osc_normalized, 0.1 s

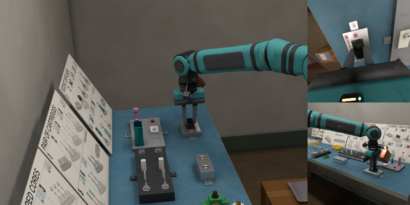R 690 -492 46, 0 0 -100, 98 22 0, 25. Camera 541 1270 818, 15 -92 -37, -99 -13 -6

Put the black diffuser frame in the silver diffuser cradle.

[-0.001, 0.000, -0.012, 0.000, 0.000, 0.000, 0.60]
